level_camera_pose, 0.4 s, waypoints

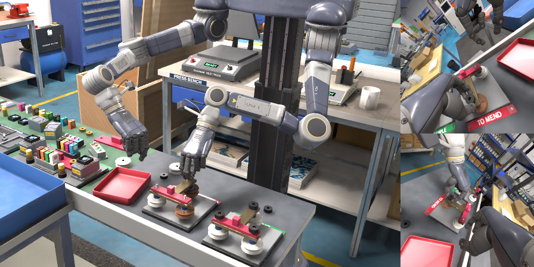R -170 584 1079, 0 100 0, 84 0 -55, 15, tips 15 26 124, 15 68 125, 6 44 74, -10 40 66, -21 39 60. L -8 644 1085, 0 100 1, 47 0 88, 17, tips 17 -30 124, 25 -63 126, 6 -60 124, -10 -41 57, -21 -40 52. Base. Camera 746, 1 43 90, 100 -3 0
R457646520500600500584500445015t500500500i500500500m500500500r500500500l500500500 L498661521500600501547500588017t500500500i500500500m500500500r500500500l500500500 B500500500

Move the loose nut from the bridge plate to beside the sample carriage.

R466648514500600500584500445016t501499500l500500499 L502657521500600500555500584003t500489497i498510497m500502499r500498498l500499499
